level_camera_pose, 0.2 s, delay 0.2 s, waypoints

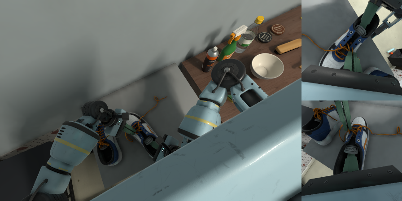R -67 661 33, -62 72 32, 46 1 89, 0. L -159 651 85, 48 84 -27, -33 -11 -94, 3. Base. Camera 744, -11 94 33, 99 11 0
R483665258438572532546501589000 L460663271548584473467489406003 B500500500

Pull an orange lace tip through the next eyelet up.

R483665258438572532546500589000 L461662271545587478480486403006
